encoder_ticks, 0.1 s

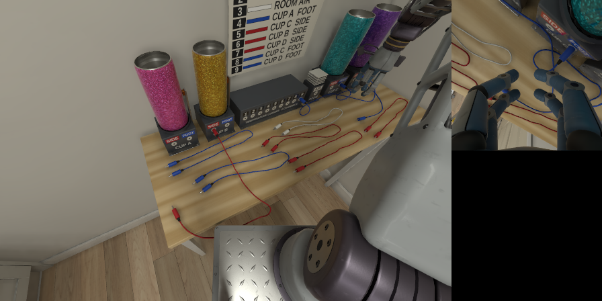R joints 31 48 69 3 67 -6, 891 -341 85, -3 7 -100, 90 -44 -5, 22, tips 18 -19 147, 18 19 146, -18 19 147, -18 -19 147. Torso joints 353. Base. Head 0 55. Camera 304 190 493, 58 0 -82, 0 -100 0
2400,2592,2829,2079,2809,1981,22,18,-19,147,18,19,146,-18,19,147,-18,-19,147,353,0,0,2048,2048,2672

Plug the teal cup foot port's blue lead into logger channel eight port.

2410,2577,2860,2072,2786,2293,23,18,-20,147,18,18,146,-18,19,147,-18,-19,147,353,0,0,2048,2048,2671
